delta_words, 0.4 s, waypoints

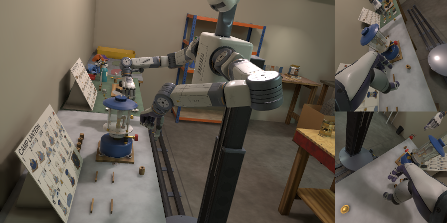R -150 557 1695, -1 100 -1, 42 0 -91, 40, tips 15 20 124, 23 74 125, 7 74 125, -10 40 66, -22 39 59. L 12 476 1060, -1 100 0, 40 0 -92, 27, tips 15 -18 125, 15 -76 125, 6 -43 74, -10 -40 66, -21 -39 60. Base. Camera 1538, 5 33 94, 99 -15 0

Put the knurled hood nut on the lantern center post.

R right 14 down 72 away 80 ccw 27 open 1t500500500i500500500m500500500r500500500l500500499 L right 0 cw 1 close 1t500499500i500500500m500500500r500500500l500500500 B500501500
